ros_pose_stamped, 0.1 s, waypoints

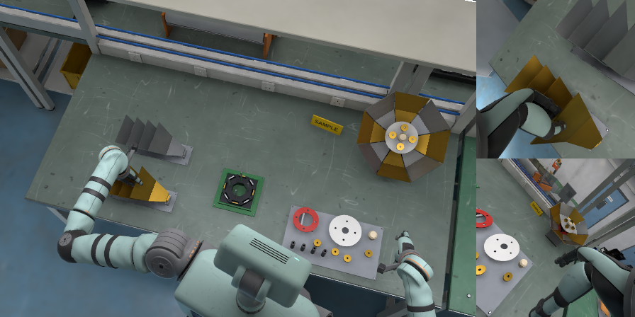R 392 -293 203, 0 0 -100, 97 25 0, 81, tips 13 -10 103, 17 85 106, 3 88 105. L 207 549 123, 15 -62 -77, 18 -75 64, 0, tips 13 -32 104, 20 -44 105, 5 -45 104. Base. Camera -157 -80 1718, 35 22 -91, 50 -87 -1
right_pose: {position: {x: 0.3922, y: -0.2929, z: 0.2025}, orientation: {x: 0.611, y: 0.791, z: 0.000, w: 0.001}}
right_gripper: {position: 0.0806}
right_thumb: {thumb_x: 0.0126, thumb_y: -0.0097, thumb_z: 0.1034}
right_index: {index_x: 0.0174, index_y: 0.0846, index_z: 0.1056}
right_middle: {middle_x: 0.0033, middle_y: 0.0884, middle_z: 0.1050}
left_pose: {position: {x: 0.2074, y: 0.5485, z: 0.1229}, orientation: {x: 0.935, y: 0.109, z: 0.039, w: 0.336}}
left_gripper: {position: 0.0000}
left_thumb: {thumb_x: 0.0128, thumb_y: -0.0324, thumb_z: 0.1036}
left_index: {index_x: 0.0201, index_y: -0.0439, index_z: 0.1049}
left_middle: {middle_x: 0.0048, middle_y: -0.0445, middle_z: 0.1045}
base: {forward: 0.0000, left: 0.0000, turn_left: 0.000}

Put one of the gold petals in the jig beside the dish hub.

right_pose: {position: {x: 0.3930, y: -0.2928, z: 0.2026}, orientation: {x: 0.611, y: 0.791, z: 0.000, w: 0.001}}
right_thumb: {thumb_x: 0.0132, thumb_y: -0.0086, thumb_z: 0.1036}
right_index: {index_x: 0.0175, index_y: 0.0867, index_z: 0.1051}
right_middle: {middle_x: 0.0034, middle_y: 0.0881, middle_z: 0.1059}
left_pose: {position: {x: 0.2337, y: 0.4963, z: 0.1770}, orientation: {x: 0.932, y: -0.003, z: -0.003, w: 0.362}}
left_thumb: {thumb_x: 0.0138, thumb_y: -0.0399, thumb_z: 0.1010}
left_index: {index_x: 0.0192, index_y: -0.0409, index_z: 0.1039}
left_middle: {middle_x: 0.0054, middle_y: -0.0430, middle_z: 0.1032}
base: {forward: 0.0003, left: 0.0004, turn_left: 0.000}
